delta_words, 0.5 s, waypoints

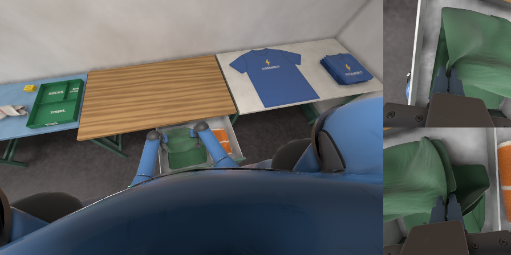R 20 908 366, -17 97 18, 97 14 20, 8. L -188 908 324, 8 97 23, 97 -12 20, 7. Base. Camera 1083, 0 90 43, 100 0 0

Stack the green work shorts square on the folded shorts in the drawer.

R right 3 down 10 near 25 tipaway 0 close 4 L right 1 down 10 near 25 tipleft 1 close 1 B500500500
